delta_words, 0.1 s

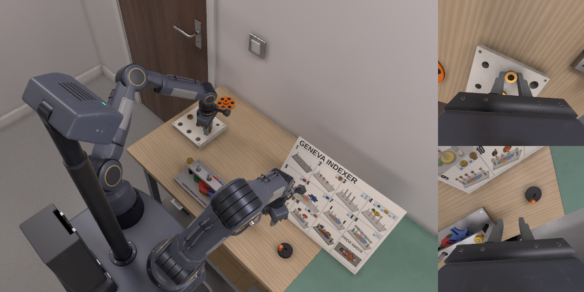R 180 1151 587, 0 100 0, 37 0 -93, 34. L -44 1254 1065, 0 100 0, -43 0 -90, 27. Base. Camera 1292, 0 79 61, 100 0 0

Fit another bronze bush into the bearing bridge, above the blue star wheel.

R right 0 L right 1 up 22 near 3 close 27 B500500500
